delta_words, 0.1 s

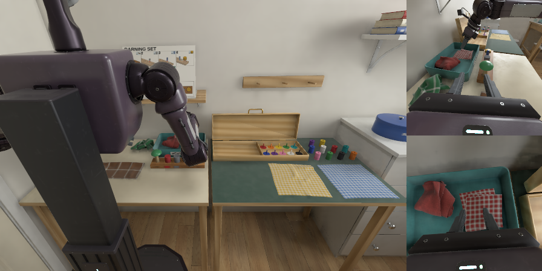R -108 595 1056, 1 88 48, 100 0 -3, 40. L -425 534 924, 92 34 18, 17 6 -98, 44. Base. Camera 1482, -1 48 88, 100 2 0

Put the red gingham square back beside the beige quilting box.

R right 3 down 25 away 26 tipnear 6 cw 1 L right 0 B500500500
